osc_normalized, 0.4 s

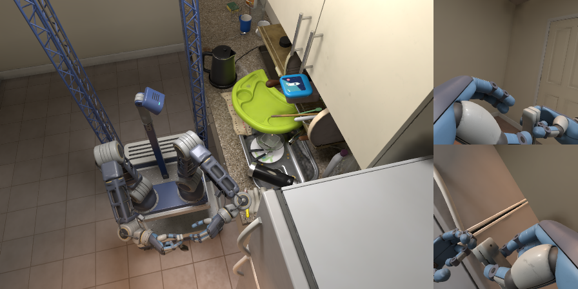R 589 52 1068, -4 100 -1, 98 4 22, 4, tips 16 28 104, 15 50 105, 6 38 53, -9 36 47. L 578 115 1100, -10 -93 -34, -90 24 -38, 36, tips 13 -15 104, 20 -64 105, 6 -64 106, -8 -34 56. Camera 938 139 2238, -53 11 -84, 22 98 -1

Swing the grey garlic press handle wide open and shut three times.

[-0.010, 0.030, -0.007, 0.021, 0.062, 0.013, 1.00, 0.000, 0.000, 0.000, 0.000, 0.000, 0.000, 0.000, 0.000, 0.000, 0.000, 0.000, 0.000, 0.006, 0.010, -0.067, -0.327, 0.252, 0.174, 0.09, 0.000, 0.000, 0.000, 0.000, 0.000, 0.000, 0.000, 0.000, 0.000, 0.000, 0.000, 0.000]
